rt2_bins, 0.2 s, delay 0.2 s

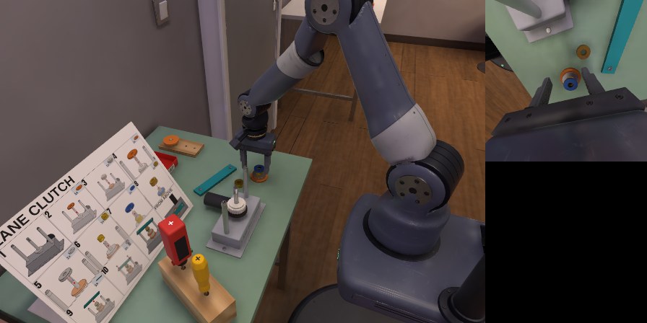R 469 -135 871, -1 0 -100, 100 2 -1, 61. Base. Camera 181 584 1533, 32 -70 -64, -92 -40 -3

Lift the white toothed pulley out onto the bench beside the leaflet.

0 125 158 145 128 128 128 114 128 128 128
